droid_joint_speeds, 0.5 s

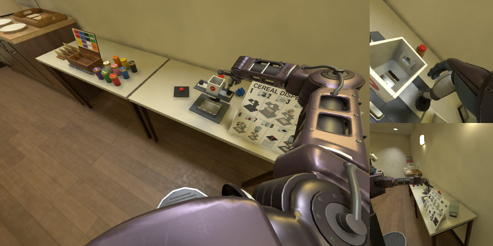R joints 92 58 -109 79 58 -57 73, 588 -399 184, 0 0 -100, 80 -61 0, 35, tips 20 17 104, 20 64 106, 6 65 105, -9 34 55, -19 34 49. Torso joints 689. Base. Camera 122 -19 638, 54 -14 -83, -25 -97 0

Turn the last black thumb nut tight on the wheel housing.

[0.02, 0.12, 0.01, 0.27, -0.11, -0.10, 0.14, 0.56, -0.009, -0.007, -0.001, 0.000, 0.000, 0.000, 0.000, 0.000, 0.000, 0.000, 0.000, 0.000, 0.000, 0.000, 0.000, 0.000, 0.000, 0.000, -0.002]
